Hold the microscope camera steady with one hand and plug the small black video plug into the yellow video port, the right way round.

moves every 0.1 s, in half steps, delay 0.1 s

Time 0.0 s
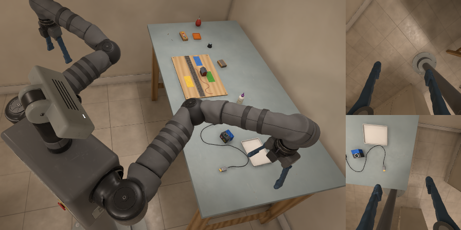C552 R600694343500600500550500413124e532660380 L378694485500600500579500438124e448653445

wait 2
L500504500
L497508500499502502500
L496516499497502500500
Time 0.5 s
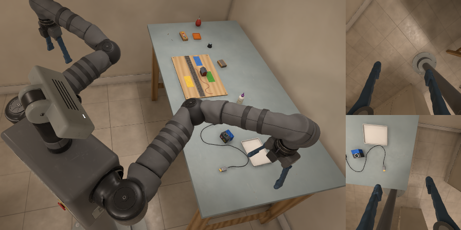C552 R600694343500600500550500413124e532660380 L378694485500600500579500438124e448653445

L491522499496504502500
L488530499493506503500e494532513
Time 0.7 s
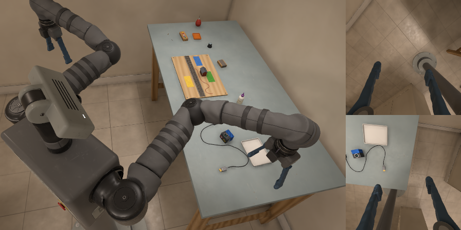C552 R600694343500600500550500413124e532660380 L378695485500600500578500438124e448654445

L485538497492508504500e493542517
L482546497490508503500e492552519
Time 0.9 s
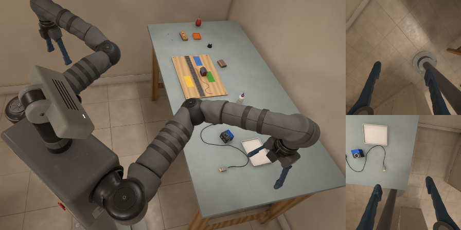C552 R600694343500600500550500413124e532660380 L377697484499600498577500437124e448655446

L479554495490510503500e489556519
L475560494489510505500e486564520
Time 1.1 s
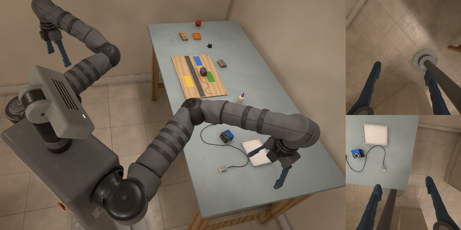C552 R600694343500600500550500413124e532660380 L376701484498600496576499435124e447659447

L470566491488512506500e484572518
L462568488485512507500e481578521
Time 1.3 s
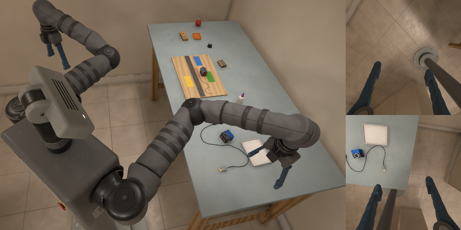C552 R600694343500600500550500413124e532660380 L374705484497600493574498433124e446664449

L454566485485512511500e476586520
L443554487484510516500e472592519
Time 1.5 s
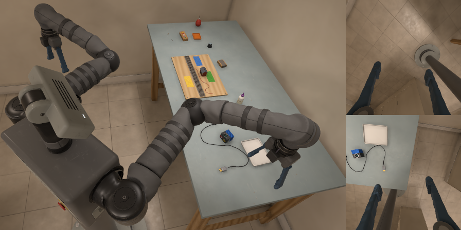C552 R600694343500600500550500413124e532660380 L372710483495599490572497431124e445670450

L431526490485504528500e467594516
L422482499488496541500e466588513
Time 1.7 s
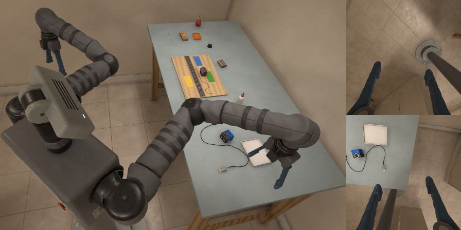C552 R600694343500600500550500413124e532660380 L368715482491599485570496429124e443677452

L425438506493488554500e469574510
L436402511498484562500e473562508
